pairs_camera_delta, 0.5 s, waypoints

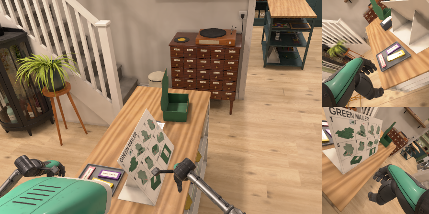R 77 322 1116, 6 84 54, -1 -54 84, 41, tips 15 19 124, 21 75 126, 4 74 125, -13 76 122, -27 77 110. L -450 322 1169, 6 83 55, -18 55 -82, 57, tips 15 -11 124, 21 -82 125, 4 -83 125, -12 -83 121, -27 -85 109. Base. Camera 1884, -6 -83 -55

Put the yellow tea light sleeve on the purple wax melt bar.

R: position x=+1 y=+0 z=+0 grip=-1 thumb thumb_x=+0 thumb_y=+0 thumb_z=+0 index index_x=+0 index_y=+0 index_z=+0 middle middle_x=+0 middle_y=+0 middle_z=+0 ring ring_x=+0 ring_y=+0 ring_z=+0 little little_x=+0 little_y=+0 little_z=+0 | L: position x=+1 y=+0 z=+0 grip=+1 thumb thumb_x=+0 thumb_y=+1 thumb_z=+0 index index_x=+0 index_y=+0 index_z=+0 middle middle_x=+0 middle_y=+0 middle_z=+0 ring ring_x=+0 ring_y=+0 ring_z=+0 little little_x=+0 little_y=+1 little_z=+0 | base forward=+34 left=+74 turn_left=-8.3
